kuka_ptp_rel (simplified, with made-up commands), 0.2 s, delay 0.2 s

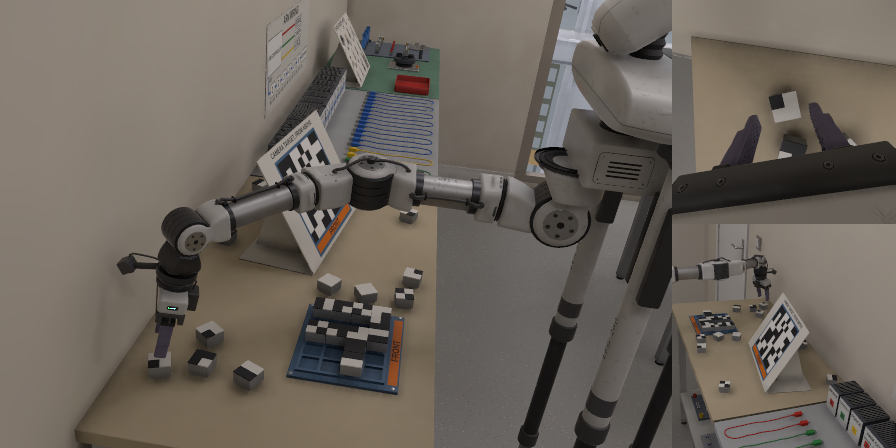R joints 5 93 -100 50 94 -72 25, 929 249 78, 21 9 -97, 35 -94 -1, 60. Torso joints 680. Base. Camera 546 1118 818, 9 -88 -47, -99 -14 7

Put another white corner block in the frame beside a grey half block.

; hold
